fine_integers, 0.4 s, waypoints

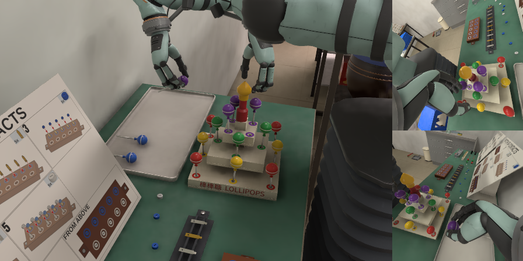R 500 -163 975, -56 -12 -82, 30 90 -33, 18, tips 14 24 105, 20 54 105, 5 55 105. L 344 -121 999, 20 -23 -95, 57 -76 30, 32, tips 13 -17 104, 20 -62 105, 6 -62 106. Base. Camera 403 713 1398, 6 -84 -54, -100 -8 2
49975,-16324,97462,-5234,-25118,3232,1784,1429,2403,10454,2026,5443,10514,489,5452,10535,34401,-12139,99916,27072,9112,1652,3216,1290,-1693,10421,2006,-6152,10503,569,-6186,10564,0,0,0

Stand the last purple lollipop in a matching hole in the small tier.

46462,-13812,97574,-4167,-24057,3316,297,1442,3679,10121,1944,4917,10387,471,4783,10301,35986,-14188,99926,24387,11623,3240,3235,1299,-1705,10423,2036,-6180,10509,566,-6244,10561,13,1,1
